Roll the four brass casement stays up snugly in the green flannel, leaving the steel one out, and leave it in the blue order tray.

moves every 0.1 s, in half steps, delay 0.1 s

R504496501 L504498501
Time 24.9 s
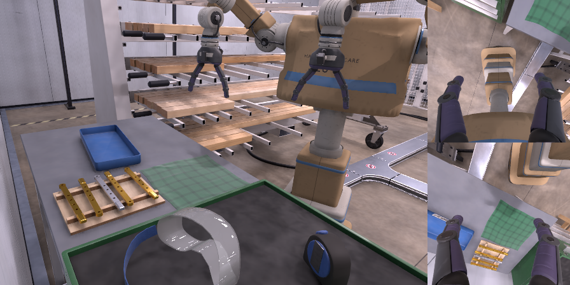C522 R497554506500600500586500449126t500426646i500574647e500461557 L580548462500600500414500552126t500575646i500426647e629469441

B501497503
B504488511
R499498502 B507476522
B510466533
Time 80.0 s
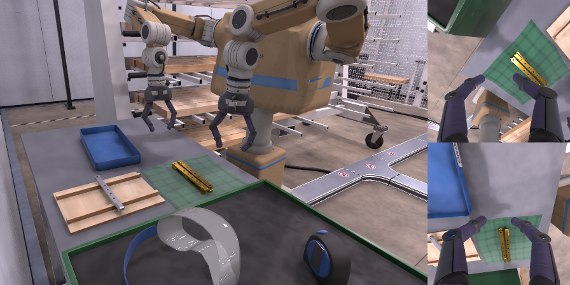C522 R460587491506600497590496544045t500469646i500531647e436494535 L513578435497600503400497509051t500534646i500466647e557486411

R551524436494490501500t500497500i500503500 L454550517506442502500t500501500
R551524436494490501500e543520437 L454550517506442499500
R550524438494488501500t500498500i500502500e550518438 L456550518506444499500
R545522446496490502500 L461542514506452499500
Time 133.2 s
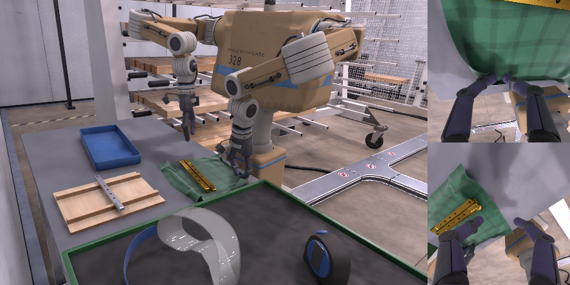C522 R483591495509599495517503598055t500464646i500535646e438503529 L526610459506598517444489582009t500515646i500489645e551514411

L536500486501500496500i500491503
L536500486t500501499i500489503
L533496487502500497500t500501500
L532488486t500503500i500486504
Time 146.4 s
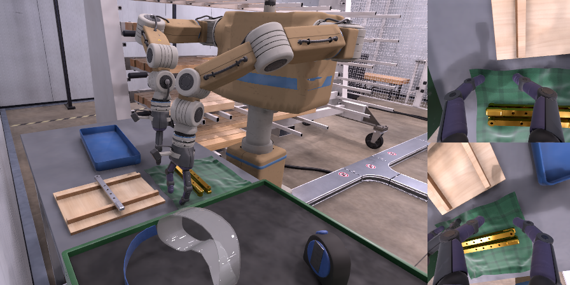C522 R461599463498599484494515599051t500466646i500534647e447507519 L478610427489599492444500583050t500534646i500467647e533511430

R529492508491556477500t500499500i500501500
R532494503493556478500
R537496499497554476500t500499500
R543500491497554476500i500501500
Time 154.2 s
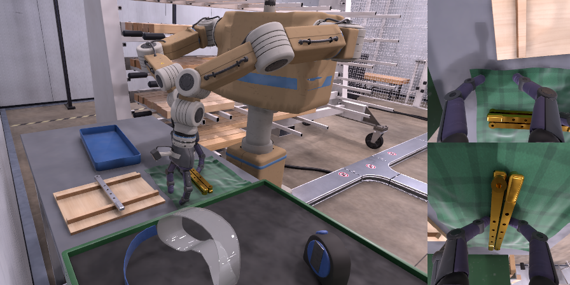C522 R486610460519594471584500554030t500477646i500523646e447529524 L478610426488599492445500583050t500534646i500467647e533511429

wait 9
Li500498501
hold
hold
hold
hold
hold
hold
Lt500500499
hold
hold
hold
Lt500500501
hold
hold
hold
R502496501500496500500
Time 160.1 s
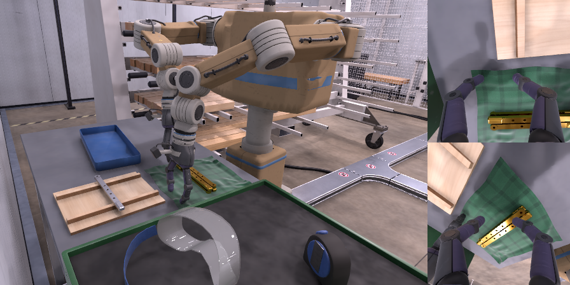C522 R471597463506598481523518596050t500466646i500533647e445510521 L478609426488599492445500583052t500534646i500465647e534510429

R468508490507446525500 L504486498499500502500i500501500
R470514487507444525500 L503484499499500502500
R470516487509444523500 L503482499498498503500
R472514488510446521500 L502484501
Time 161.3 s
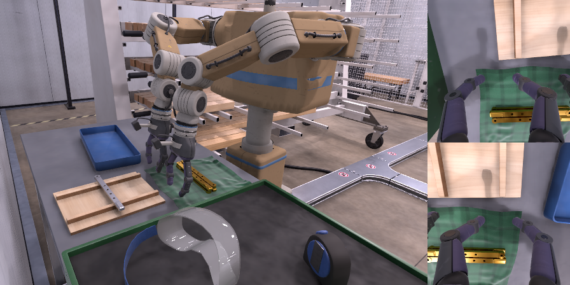C522 R458603458486598490444500583050t500466646i500533647e457507511 L478603426486599490444500583050t500534646i500467647e535505427

hold
R501498506
hold
hold
hold
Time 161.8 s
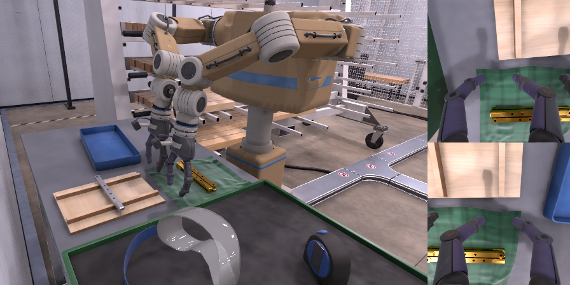C522 R457603458486598490444500583050t500466646i500533647e457506511 L478603426486599490444500583050t500534646i500467647e535505427

R502514504 L503514502
R503532507 L505532503
R503536507500502500500 L505536503
R502528504 L503526502
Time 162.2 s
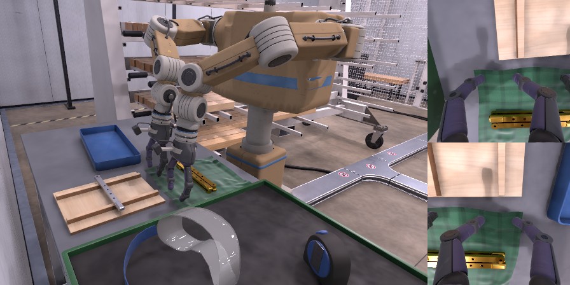C522 R458608459486599491444500583050t500466646i500533647e457509511 L479608426486599490444500583050t500534646i500467647e535508427

R502514504 L503514502
hold
hold
hold
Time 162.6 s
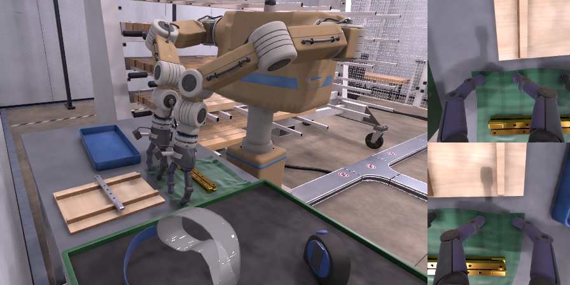C522 R458610459485598491445500583050t500466646i500532646e458512510 L479610426486598490444500583050t500534646i500467646e534511428

R502500501 L503502502
R502498501t500505500i500496501 Lt500495500i500505500
hold
Rt500505500 Lt500495500
Rt500505500i500495500 Lt500495500i500505500
Rt500505500i500495500 Lt500495500i500505500
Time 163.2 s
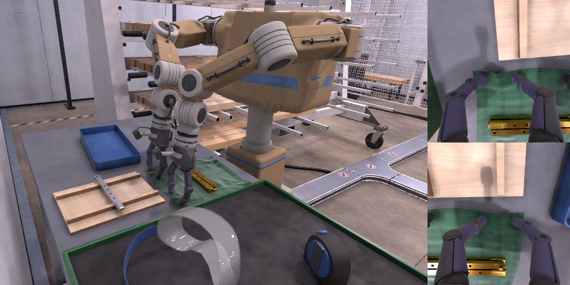C522 R457610459485598491445500584043t500471646i500531647e458512510 L479610426486598490444500583045t500530646i500469647e534511428

Rt500505500i500494500 Lt500495500
Rt500505500i500495500 Lt500495500i500505500
Rt500505500i500495500 L503502502t500495500i500505500
Rt500505500i500495500 Lt500495500i500505500
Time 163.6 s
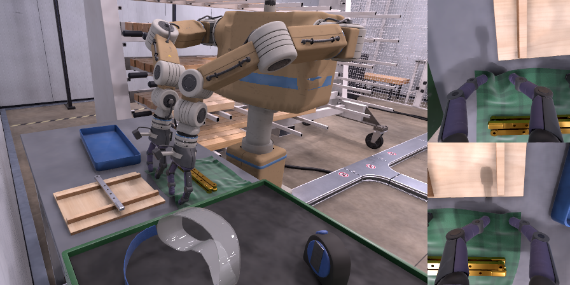C522 R457610459485598491445500584033t500477646i500526647e458512510 L479610426486598490444500583037t500526646i500472647e534511428

Rt500505500i500495500 Lt500495500i500505500
Rt500506500i500495500 Lt500494500i500505500
Rt500506500i500495500 Lt500499500i500505500
Rt500507499i500495500 Li500505500
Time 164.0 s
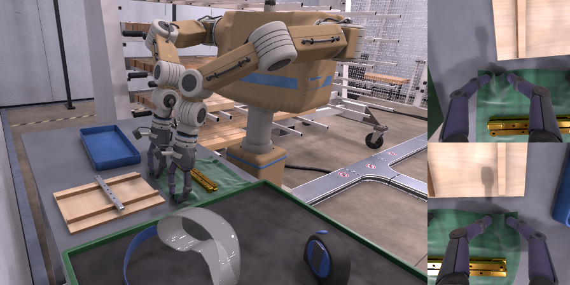C522 R458610459486598490445500583023t500480647i500520647e458512510 L478610426485598491444499583028t500523647i500478646e534511428

Rt500507499i500495500 Li500505500
Rt500503499i500495500 Li500505500
Ri500495500 Li500505500
Ri500495500 Li500505500
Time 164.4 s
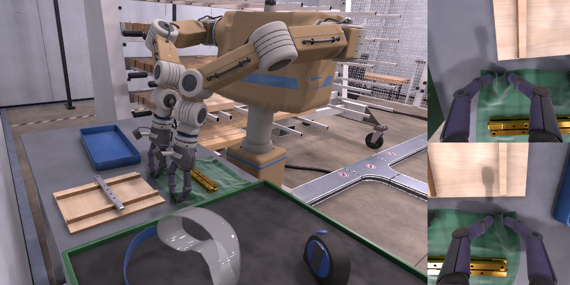C522 R458610458486598490445501583016t500482647i500515647e458512510 L479610426485598491444499583025t500524647i500483647e535511428

Ri500495500 Li500505500
Ri500495500 Li500505500
Ri500495500 Li500505500
Ri500495500 Li500505500
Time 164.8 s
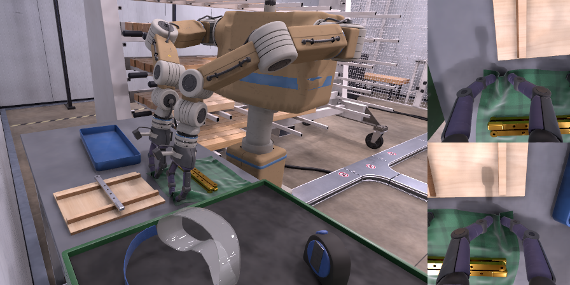C522 R458610459486598490445501583012t500482647i500510647e458512510 L478610426485598491444499583019t500524646i500488647e535511428

Ri500494500 Li500505500
Ri500494500 Li500505500
Ri500496499 Li500505500
Rt500513496i500487493 Li500505500
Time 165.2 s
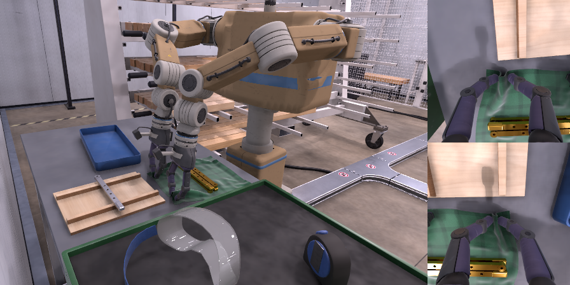C522 R458610459486598490445501583006t500481647i500504647e458512510 L478610426485598491444499583014t500524646i500493647e535511428

Rt500522490i500476484 Li500505500
Rt500528486i500470478 Lt500489497i500512494
Lt500479492i500523485
Lt500472488i500530477
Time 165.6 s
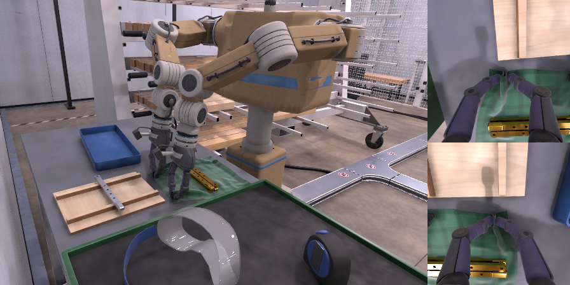C522 R458610459486598490445500583000t500484646i500500645e458512510 L478610426485599491444499583002t500521646i500503644e534511428

Li500526481
hold
hold
hold
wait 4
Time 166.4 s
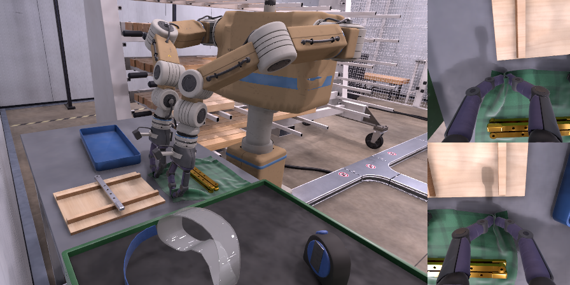C522 R458610459486598490445501583000t500484646i500500645e458512510 L478611426485599491444499583000t500520645i500504643e534511428

R513486514501500503500 L518486505497498501500
R526474523499498504500 L533472516496498502500
R532466527498498503500 L538464522498500503500
R536464529498500503500 L543462525498500503500
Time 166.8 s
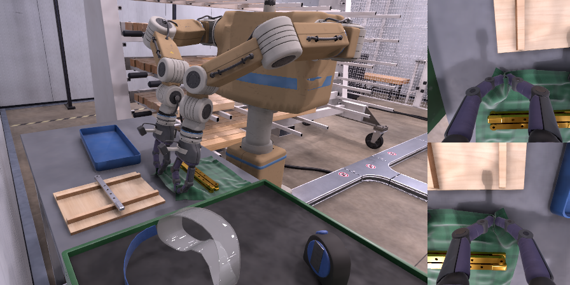C522 R461607461484598489444500583000t500484646i500500645e457510511 L482607429484598490444499583000t500520645i500504643e537508425

R540468530501500503500 L544464528
R542474531 L546470529
R543478532502500501500e504480498 L547474530498500499500
R543480532 L550480530
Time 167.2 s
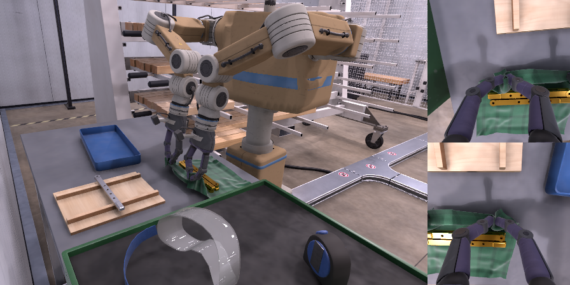C522 R471601468483598488444500583000t500484646i500500645e456503512 L493600436482598489444499583000t500520645i500504643e542500419

R540490530501500503500 L547490527499500502500
R537502528 L541500526
R530510523498500503500 L536510522497498501500
R527512521498500503500 L532516520496498502500
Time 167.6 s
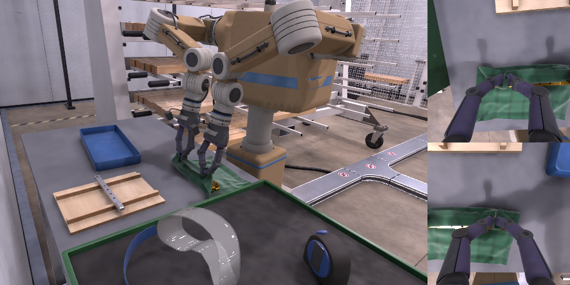C522 R478600473481597487444500583000t500484646i500500645e457503511 L500600441481597488444499583000t500520645i500504643e543500418

R524514521499500504500 L529516518495500504500
R522512518499500504500 L527514517
R514506512 L519508511499500502500
hold
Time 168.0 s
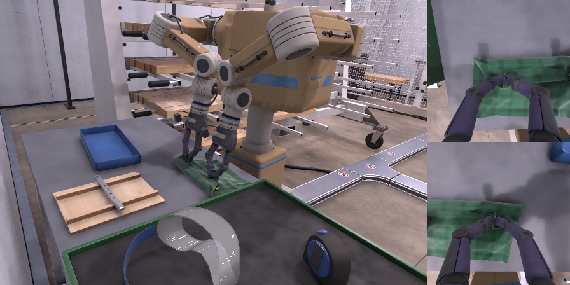C522 R483603476479597486444500583000t500484646i500500645e461506508 L506604445478597486444499583000t500520645i500504643e543503418

R499500504500500500500
L503496499498500499500
hold
R501498503 L503498499
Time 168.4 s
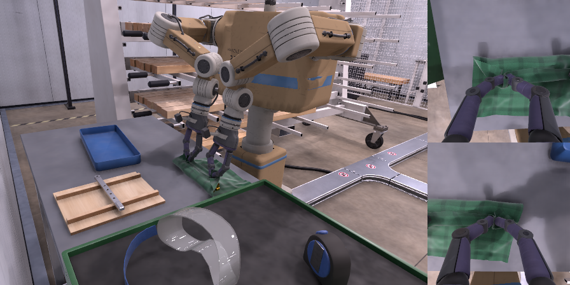C522 R483603476479597485444500583000t500484646i500500645e461506508 L506604445478597486444499583000t500520645i500504643e543503418

R502500504 L503500499
R502502504t500526487i500471479 L504502501t500479491i500523484
R501502506t500522490i500479486 Lt500483494i500517489
Rt500511496i500498497 Lt500485495i500515491
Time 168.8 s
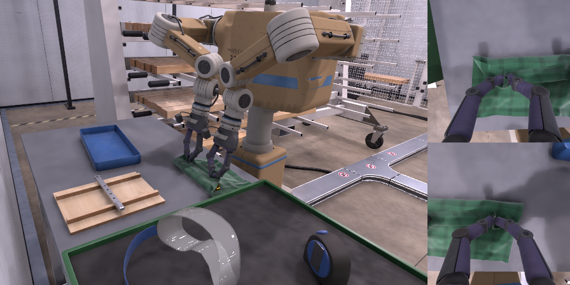C522 R484604476479597485444500583000t500484646i500500645e461506508 L506604445478597486444499583000t500520645i500504643e542504418

Rt500503499i500512501 L504498498t500487496i500508495
R498498503t500502500i500514502 Lt500491499i500494501
Rt500502500i500514503 Lt500494500i500484503
R501498503i500507501 Li500484503
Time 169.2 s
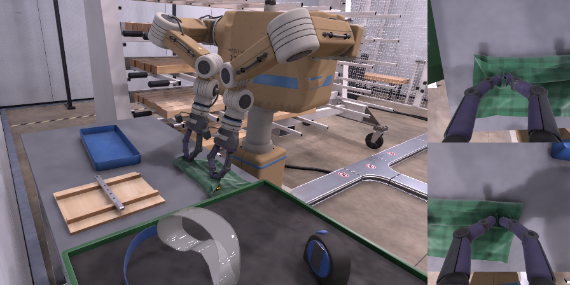C522 R483604477479597486444500583010t500486646i500512646e461506508 L506604444478597486444500583002t500516646i500497645e543504418

Ri500502500 Lt500498500i500485502
Rt500497500i500502500 Lt500502501
Li500496500
R501498503
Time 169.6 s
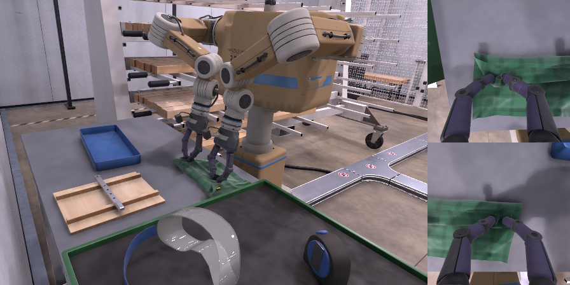C522 R483604477479597486444500583013t500485646i500515646e461506508 L506604444479597486444500583014t500515646i500484647e543504418

hold
Rt500497500i500503500 Lt500504500i500497500
Ri500503500 L503498502
Li500498500
L502496501
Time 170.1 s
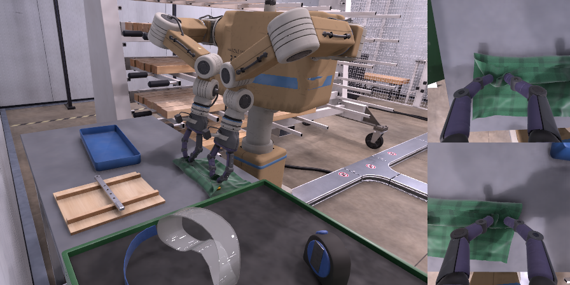C522 R483604477479597486444500583021t500481646i500518647e461506508 L507604444479597486444500583021t500519646i500481647e543504418

Rt500497500i500504500 Lt500503500i500497500
R501498503 L502498501
hold
Ri500501500
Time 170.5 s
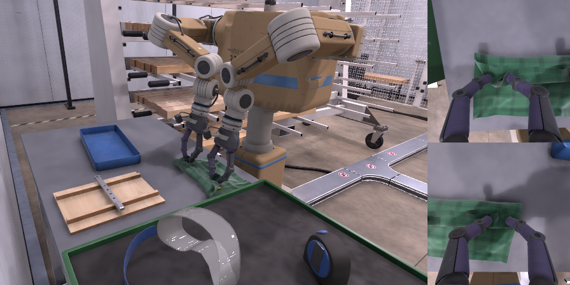C522 R483604477479597486444500583027t500478646i500521647e461507508 L507604444479597486444500583026t500522646i500479647e543504418

Rt500497500i500503500 Lt500503500i500496500
R499498504
hold
Li500499500
Rt500497500i500503500 L502498501t500503500i500497500
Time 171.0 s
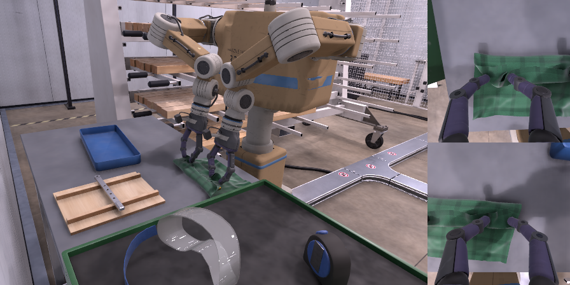C522 R483604477479597486444500583033t500475646i500524647e460507509 L507604444479597486444500583033t500525646i500475647e543504418

Ri500503500
hold
hold
Rt500496500i500504500 Lt500504500i500497500
Ri500503500 L502496501
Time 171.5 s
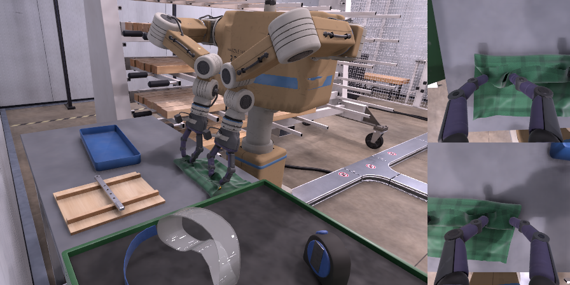C522 R483604477479597486444500583038t500472646i500527647e460507509 L507605444479597486444500583038t500527646i500473647e543504418

R502498504
Rt500499500
Rt500497500i500503500 Lt500503500i500496500
R499496504 L502498501i500497500
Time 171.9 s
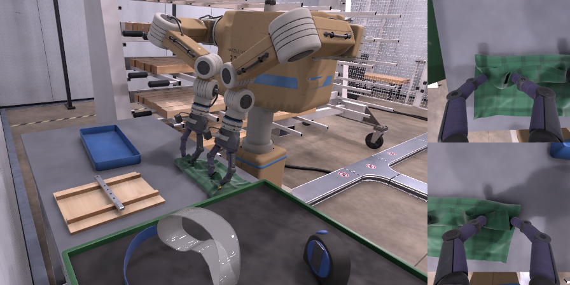C522 R483604478479597486444500583045t500469646i500530647e461507509 L507604444479597486444500583045t500531646i500470647e543504417

hold
hold
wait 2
R502486504 L505484503
R503472502t500501500 L504472505t500499500i500501500
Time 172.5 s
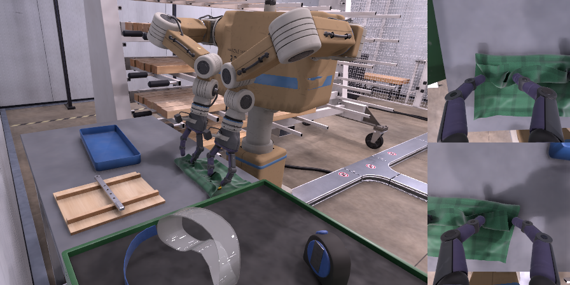C522 R483604478479597486444500583049t500467646i500532647e460506509 L507604443479597486444500583049t500533646i500468647e544503417

R498470496501500498500 L493470503501500498500
R490476486502500497500i500499500 L481474496503500495500
R483484476505500493500t500504499i500493499 L470482491505500493500t500495499i500507499
R478492472506500492500t500503500i500497500 L465494488505500493500t500497500i500503500
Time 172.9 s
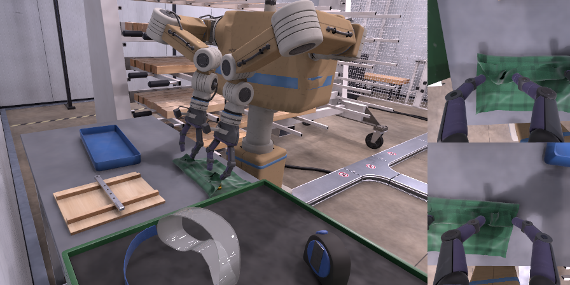C522 R482599476480597486443500582049t500467646i500532647e459503510 L505599443480597487444500583048t500533646i500468647e544500417

R478496472505500493500t500506499i500493499 L464498489505500493500t500495499i500507499
R483498476502500494500t500501500i500501500 L468496493505500493500t500500501i500499500
R489498488i500501500 L483496496t500501500
L496496499t500501500
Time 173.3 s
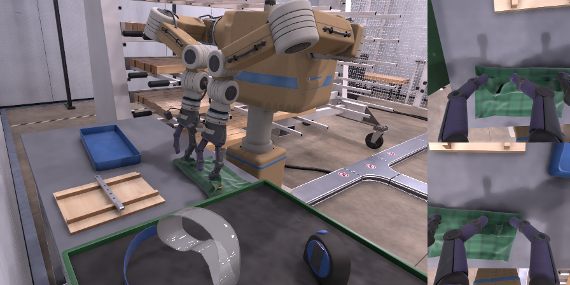C522 R478598470485598490444500583038t500472646i500527646e458502511 L498599441485598490444500583038t500528646i500474646e542499419

R502496501500500500500
hold
hold
R504514505 L502516504
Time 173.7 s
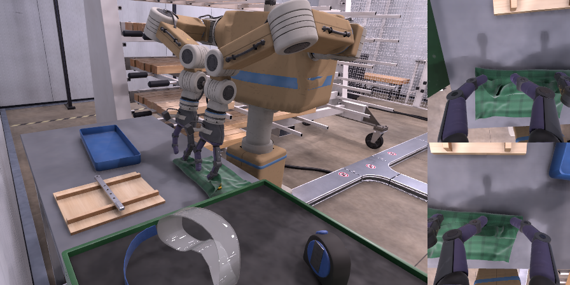C522 R477598469486599490443500582041t500471646i500529646e457502511 L497598440486599491444500583041t500529646i500471646e542499419

R507530507 L505530506
R512526511501500498500 L513526509501500498500
R517516514502500497500 L520516514e495510504
R523508516502500497500 L523506516502500497500
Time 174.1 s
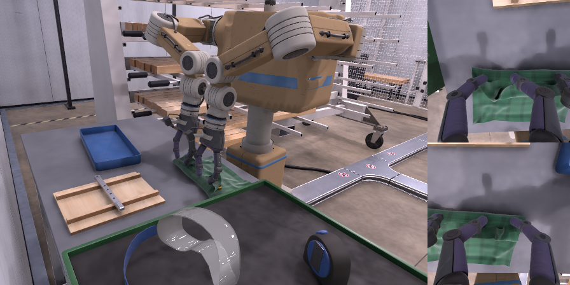C522 R479604471487599491443500582041t500471646i500529646e458506510 L499604441486599491444500583041t500529646i500471646e541503419

R525502517502500497500 L526500518503500495500
R525498520503500495500 L527500517502500494500
R525498520503500495500 L525498517503500495500
R524502519503500495500 L522500518503500495500
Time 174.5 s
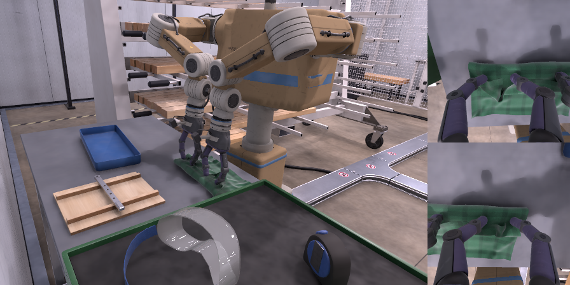C522 R484604474489599493443500582041t500471646i500529646e459507510 L504605444489599493444500583041t500529646i500471646e542503419

R521504515503500495500 L520504516503500495500
R518510512 L519510515503500495500
R516518511501500496500i500501501 L518518512503500495500
R516518511502500494500 L516518511503500495500
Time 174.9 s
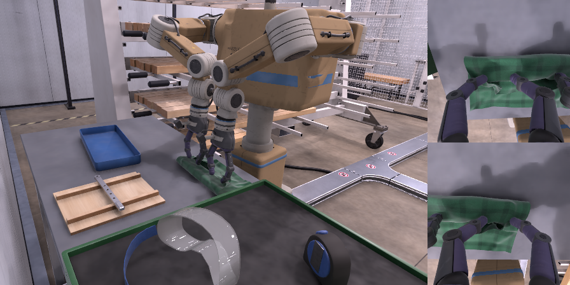C522 R488606477492600495443499582041t500471646i500528646e459508509 L508606448492600495444500583041t500529646i500471646e542504419

R518518512505500493500t500498500i500502502 L518514512503500495500t500502501i500499501
R519506515505500493500i500504502 L523498513505500493500
R524482521504500491500t500497500i500505501 L527480517503500492500t500503500i500498500
R524462521504500491500i500502500 L526460515503500492500
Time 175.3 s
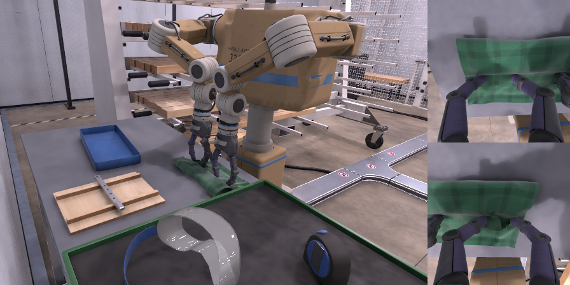C522 R493608480497600499443499582044t500469646i500530647e459510510 L513608450497600499444499583044t500531646i500470647e542506418

R520448521505500493500t500497501i500502500 L524448514505500493500t500503500i500497500
R514448515503500495500 L518450510505500493500
R509456511503500495500t500499500 L512456508503500495500t500501500
R505474506 L507472505
